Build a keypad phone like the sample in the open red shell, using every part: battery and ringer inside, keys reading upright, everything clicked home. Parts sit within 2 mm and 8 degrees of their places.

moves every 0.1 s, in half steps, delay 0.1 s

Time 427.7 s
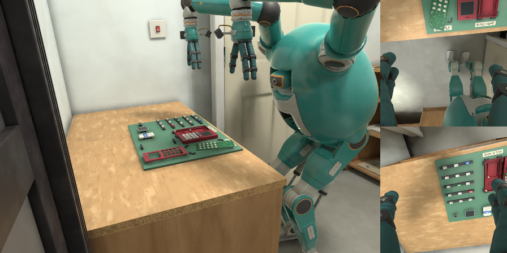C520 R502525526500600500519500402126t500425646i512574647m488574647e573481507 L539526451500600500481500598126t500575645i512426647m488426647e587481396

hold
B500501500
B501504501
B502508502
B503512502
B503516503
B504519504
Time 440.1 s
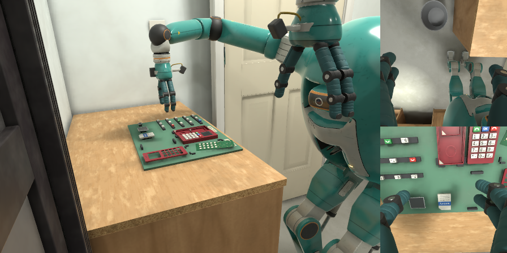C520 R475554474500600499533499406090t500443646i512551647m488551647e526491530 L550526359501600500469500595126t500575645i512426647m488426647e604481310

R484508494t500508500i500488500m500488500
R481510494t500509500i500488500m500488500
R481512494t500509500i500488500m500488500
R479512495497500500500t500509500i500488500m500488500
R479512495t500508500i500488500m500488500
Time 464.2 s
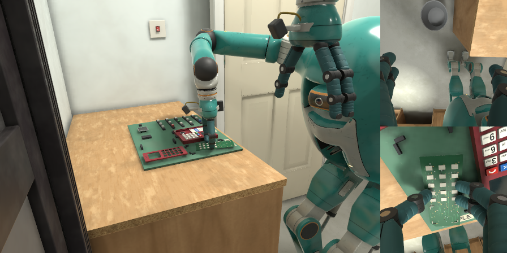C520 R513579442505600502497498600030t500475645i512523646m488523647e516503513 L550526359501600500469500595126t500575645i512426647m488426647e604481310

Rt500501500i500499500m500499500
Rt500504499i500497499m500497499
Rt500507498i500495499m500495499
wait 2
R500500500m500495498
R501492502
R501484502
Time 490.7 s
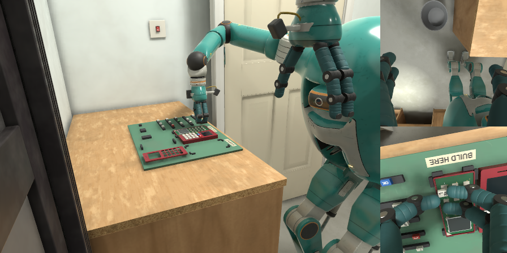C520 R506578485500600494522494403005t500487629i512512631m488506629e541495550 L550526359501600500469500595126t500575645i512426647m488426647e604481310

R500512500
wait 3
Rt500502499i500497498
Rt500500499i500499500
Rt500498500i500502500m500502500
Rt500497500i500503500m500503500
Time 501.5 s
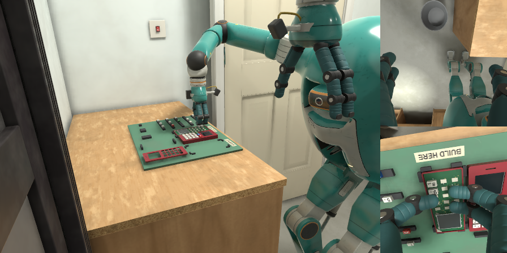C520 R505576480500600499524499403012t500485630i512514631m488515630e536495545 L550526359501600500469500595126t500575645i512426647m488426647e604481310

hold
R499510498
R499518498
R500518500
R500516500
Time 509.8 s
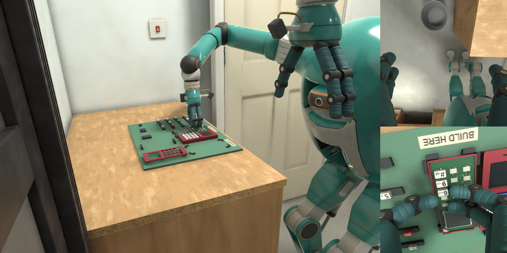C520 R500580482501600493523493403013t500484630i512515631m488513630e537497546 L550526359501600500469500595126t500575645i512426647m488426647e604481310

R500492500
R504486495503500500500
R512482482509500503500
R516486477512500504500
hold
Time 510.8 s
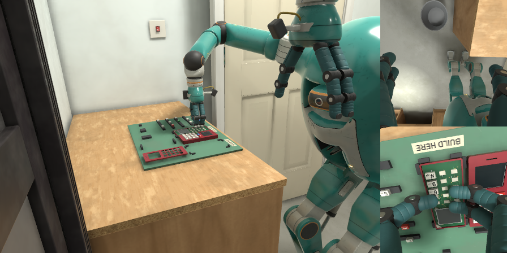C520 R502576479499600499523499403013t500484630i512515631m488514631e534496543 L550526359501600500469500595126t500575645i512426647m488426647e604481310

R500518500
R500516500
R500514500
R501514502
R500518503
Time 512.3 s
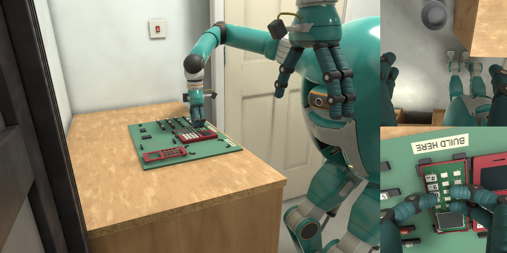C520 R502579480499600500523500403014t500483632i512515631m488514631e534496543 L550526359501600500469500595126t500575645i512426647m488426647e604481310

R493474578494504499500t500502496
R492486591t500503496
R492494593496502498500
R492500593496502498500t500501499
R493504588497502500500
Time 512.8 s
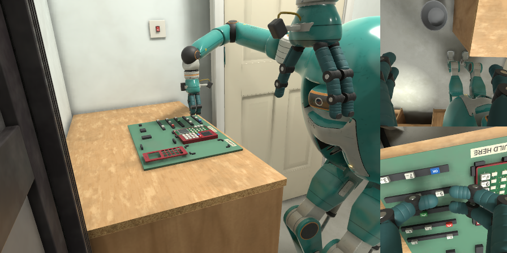C520 R500573504500600495521495402013t500484630i512515631m488514631e549495556 L550526359500600500469500595126t500575645i512426647m488426647e604481310

R492506579497502500500
R493508566
R495510552500502500500
R497510538
R498510526
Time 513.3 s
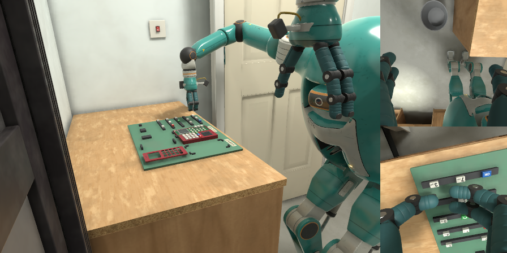C520 R498575522500600493519493402012t500485630i512515631m488514631e559495562 L550526359500600500469500595126t500575645i512426647m488426647e604481310

R499506513
R500502503
hold
hold
R500512500500498500500
R500524500
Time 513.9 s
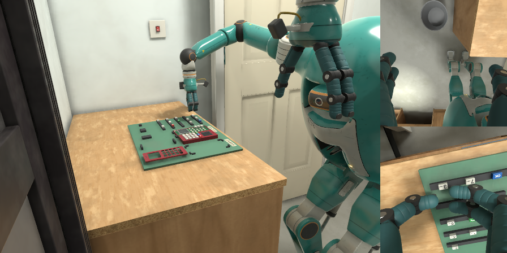C520 R498576525500600493519493402012t500485630i512515631m488514631e560495563 L550526359501600500469500595126t500575645i512426647m488426647e604481310

R500524500500498500500
R499518498
R499512498
R500508500
hold
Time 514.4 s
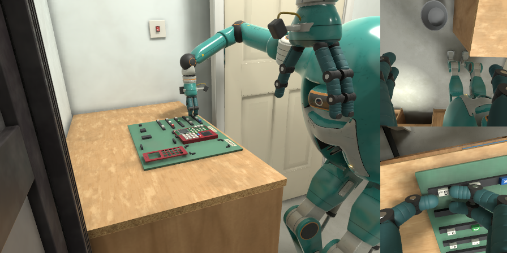C520 R498582524501600493521493402012t500485630i512515631m488514631e558496562 L550526359501600500469500595126t500575645i512426647m488426647e604481310

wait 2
Rt500505500i500495500m500495500
hold
Ri500495500m500495500
Rt500499500i500499500m500495500
Rt500499499m500495500
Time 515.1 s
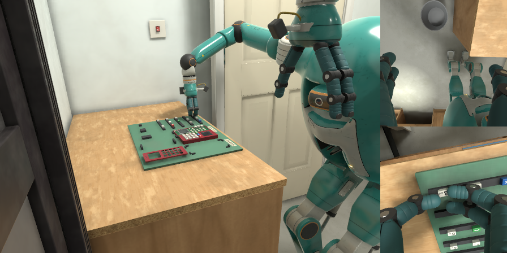C520 R498582524501600493521494402006t500488630i512513632m488510631e558496562 L550526359500600500469500595126t500575645i512426647m488426647e604481310

Rt500501499i500498499m500500499
Rt500503498i500497498m500500499
Rt500504498i500496498m500500499
R500496500
R500490500
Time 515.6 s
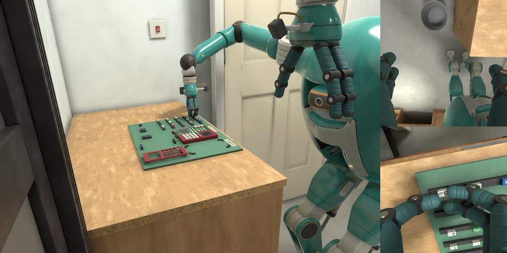C520 R498582524501600494521494402005t500487630i512512631m488507630e558496562 L550526359501600500469500595126t500575645i512426647m488426647e604481310

R500484500
R500480500
R500482500
hold
hold
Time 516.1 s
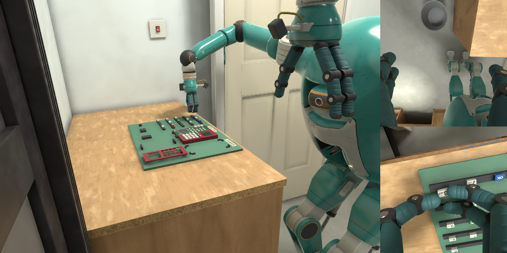C520 R498577524500600493521494402005t500487630i512512631m488507630e560495562 L550526359501600500469500595126t500575645i512426647m488426647e604481310

hold
R499494481
R500488458
R499486435500502500500
R496488417500504500500
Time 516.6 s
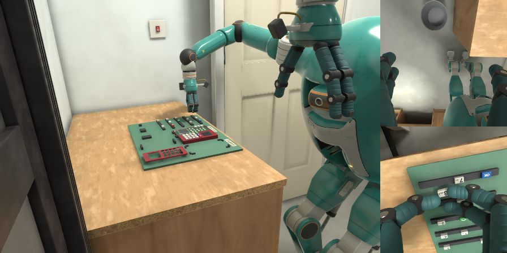C520 R498576518501600493520493402005t500487630i512512631m488507630e558495562 L550526359501600500469500595126t500575645i512426647m488426647e604481310

R495494406500506500500e448498468
R498498399500506500500
R496500400500504500500
R498506409500504500500
R497510426498506501500
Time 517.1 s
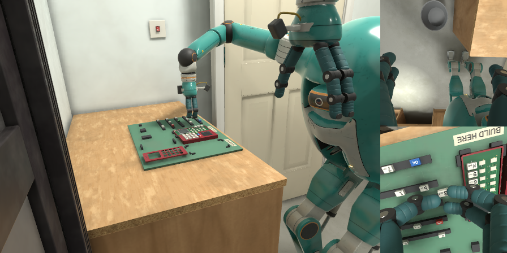C520 R497575492501600494516494401005t500487630i512512631m488507630e544495552 L550526359501600500469500595126t500575645i512426647m488426647e604481310

R499514447
R500518468
R498518487
R499516496
R500512500
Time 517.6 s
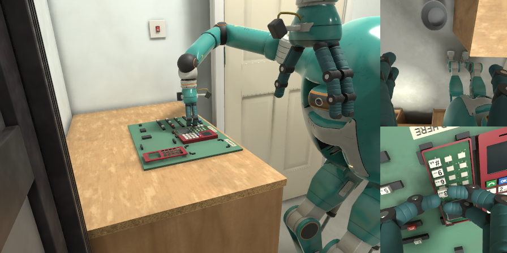C520 R497579481500600493514493401005t500487630i512512631m488507630e535497545 L550526359501600500469500595126t500575645i512426647m488426647e604481310

hold
hold
hold
Rt500502499i500498499
Rt500501500i500499500
Rt500498500i500502500m500502500
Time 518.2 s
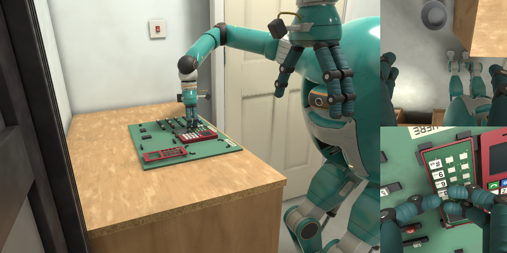C520 R497580481500600493514493401005t500487630i512512631m488507630e535497545 L550526359501600500469500595126t500575645i512426647m488426647e604481310

Rt500497500i500503500m500503500
Rt500496500i500504500m500505500
Rt500498500i500501500m500506501
hold
Ri500499499
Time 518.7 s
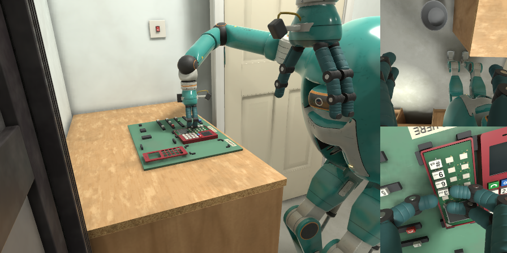C520 R497580481500600493514493401012t500484630i512515632m488512630e535497545 L550526359501600500469500595126t500575645i512426647m488426647e604481310

R500496500m500502500
R500490500
R504486492504500499500
R512482479510500500500e484488477
R513484476510500500500e483488475
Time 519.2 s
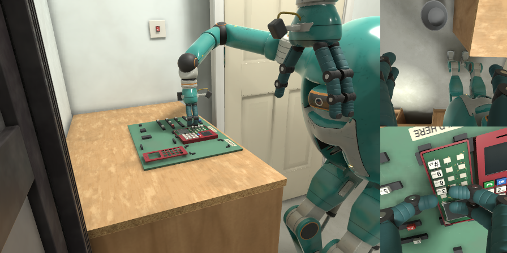C520 R497578481500600494514494401013t500484630i512514631m488514630e535497544 L550526359501600500469500595126t500575645i512426647m488426647e604481310

R508492487506500501500e491494487
hold
hold
hold
R499510498
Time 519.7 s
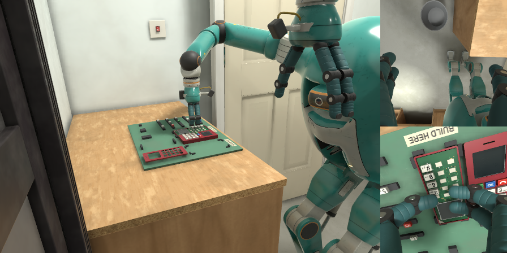C520 R499576478500600499514499401013t500484630i512514631m488514630e533495541 L550526359501600500469500595126t500575645i512426647m488426647e604481310

R499518498
R500520500
R501516502
R500514500
R500514500
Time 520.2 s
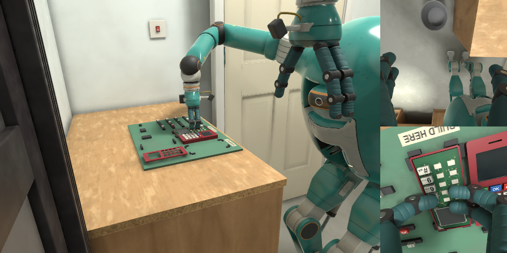C520 R499580478499600499514499401012t500485629i512514631m488514630e532496541 L550526359501600500469500595126t500575645i512426647m488426647e604481310

R500518503
R500522503
hold
Rt500498505
Rt500497506
Rt500497507
R500512497t500496507
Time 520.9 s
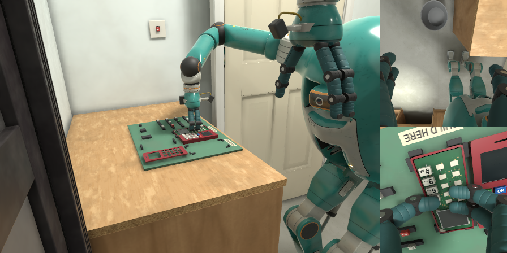C520 R499581479499600500513500401011t500486625i512514631m488514630e532497541 L550526359500600500469500595126t500575645i512426647m488426647e604481310

R502494499t500496508
R497476502t500495508
R472468519496496498500
R448466537494494499500t500500499
R434480546494492499500t500502496
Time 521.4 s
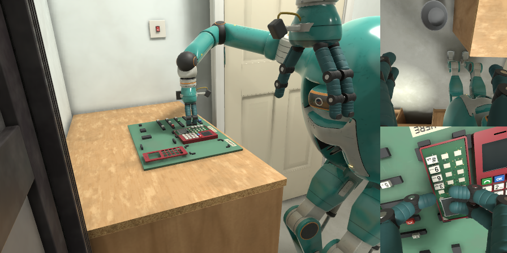C520 R495576481500600498516498401016t500481634i512514631m488514630e533496542 L550526359501600500469500595126t500575645i512426647m488426647e604481310

R432494550494492499500t500503496
R442502543494494499500
R452506533497494500500
R466510524e490502490
R477510516
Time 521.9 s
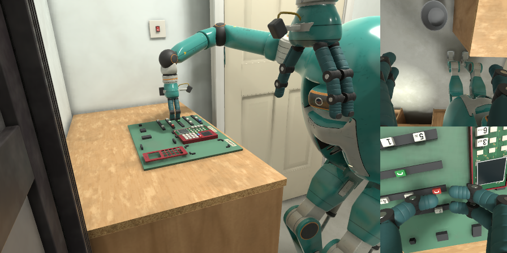C520 R480575492501600493521493403013t500484630i512514631m488514630e533497543 L550526359500600500469500595126t500575645i512426647m488426647e604481310

R487506506
hold
R500500500
hold
R500502500
R500512500498502501500
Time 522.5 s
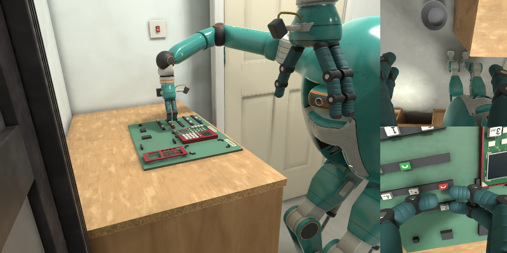C520 R477576494501600494522494403013t500484630i512514631m488514630e533498542 L550526359500600500469500595126t500575645i512426647m488426647e604481310

R502522499
R500522500500504500500
R500518500
R500512500500502500500
R500506500
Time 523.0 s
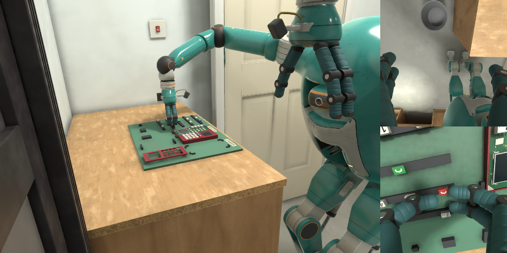C520 R477581494501600493519493402013t500484630i512514631m488514630e532499542 L550526359501600500469500595126t500575645i512426647m488426647e604481310

R500502500
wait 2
Rt500505499i500495500m500495500
hold
Ri500495500
Rt500499500i500499499m500495500
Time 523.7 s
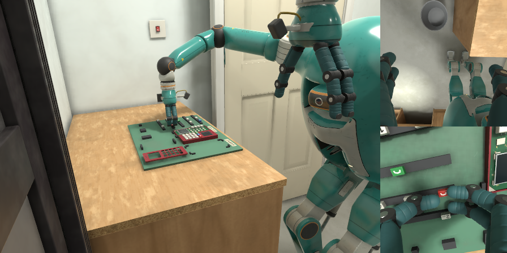C520 R477582494501600493519493402009t500487630i512512631m488513630e532499542 L550526359501600500469500595126t500575645i512426647m488426647e604481310

Rm500495500
Rm500495500
Rt500502499i500498499m500500499
Rt500504498i500496499m500500499
R500498500
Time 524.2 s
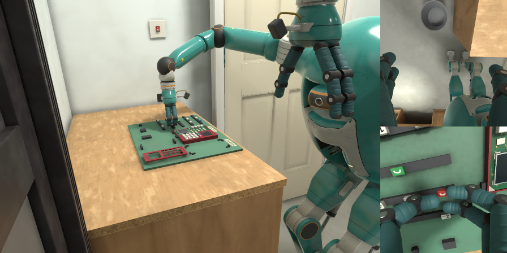C520 R477581494501600493519493402005t500486630i512512630m488506630e532499542 L550526359501600500469500595126t500575645i512426647m488426647e604481310

R500490500
R500484500
R500480500i500495497
R500484500m500499500
R500492500
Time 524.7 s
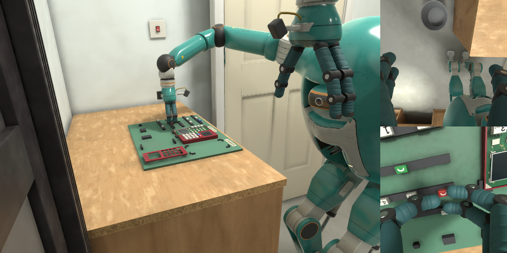C520 R477578494500600493519493402005t500487629i512512632m488506630e532498542 L550526359501600500469500595126t500575645i512426647m488426647e604481310

hold
hold
R513496491
R527492479
R539490468500498500500
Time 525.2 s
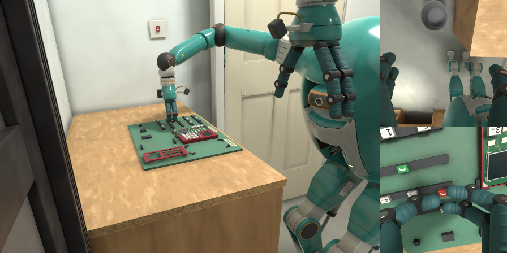C520 R478577493501600493519493402004t500487630i512512631m488505630e533498543 L550526359501600500469500595126t500575645i512426647m488426647e604481310

R547492462500496500500
R551498462500496500500
R547504462500496500500
R537508469
R527510479499498498500e497496495
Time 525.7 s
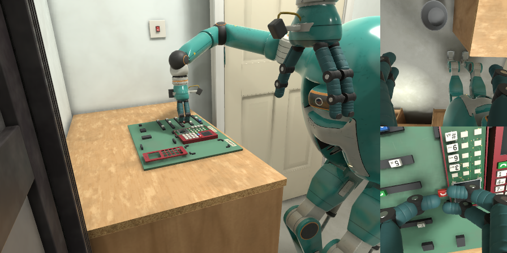C520 R490576483500600493522494403004t500487630i512512631m488505630e534497544 L550526359501600500469500595126t500575645i512426647m488426647e604481310

R515512490e497498495
R504514495e497498495
R502514499e497502495
R500508500e498506501
Rt500503499i500494497e501506504
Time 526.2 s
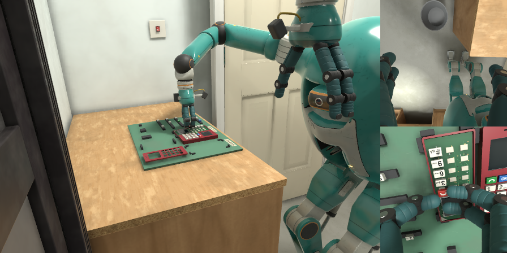C520 R494579480501600493523493403004t500487630i512512631m488505630e533496542 L550526359501600500469500595126t500575645i512426647m488426647e604481310

hold
R500504500
hold
Rt500503499i500496498
Rt500501499i500499499
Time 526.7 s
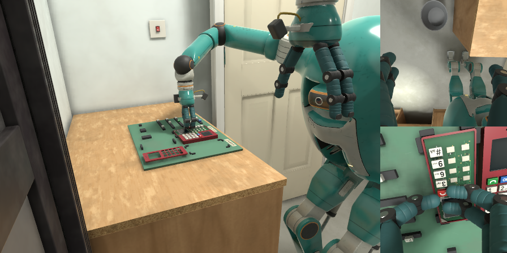C520 R494580480501600493523493403004t500487630i512512631m488505630e533497543 L550526359501600500469500595126t500575645i512426647m488426647e604480310

Rt500499500i500501500m500501500
Rt500498500i500502500m500503500
Rt500496500i500504500m500504500
Rt500497500i500503500m500508501
hold
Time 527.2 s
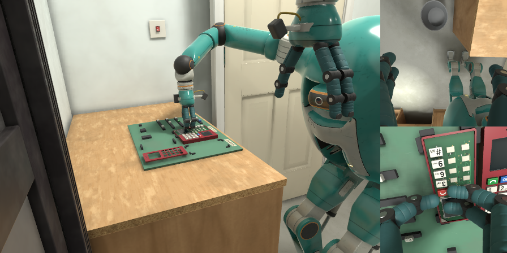C520 R494580480501600493523493403008t500485630i512513631m488507630e533497543 L550526359501600500469500595126t500575645i512426647m488426647e604480310

Rt500500499i500500499
hold
R500494500
R502488499501500502500t500501500
R510484486507500503500
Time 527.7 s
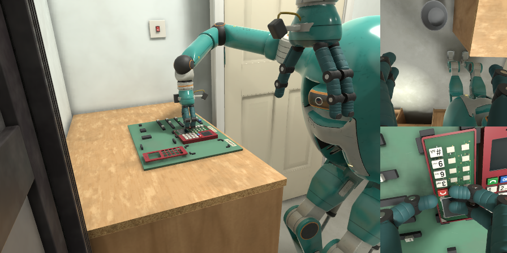C520 R494579480501600493523493403013t500484629i512514630m488514631e533497543 L550526359501600500469500595126t500575645i512426647m488426647e604480310

R516484477511500502500
R512488482508500501500
hold
hold
hold
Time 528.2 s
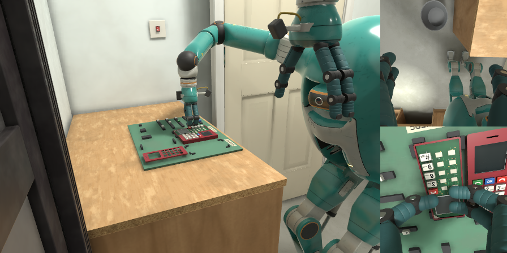C520 R496576477499600499523499403012t500485630i512514630m488514631e531496540 L550526359501600500469500595126t500575645i512426647m488426647e604480310

R500510500
R500520500
R500520500
R500514500
R500512500
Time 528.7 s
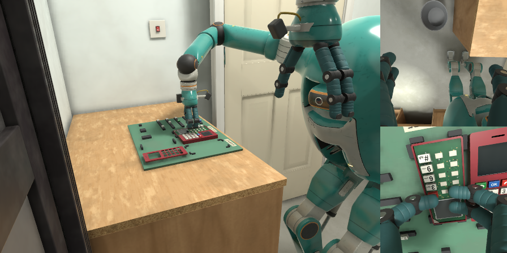C520 R496579477500600499523499403012t500485630i512514630m488514631e531497540 L550526359501600500469500595126t500575645i512426647m488426647e604480310

R501514502
R500518503t500499501
R501522502
hold
Rt500497505
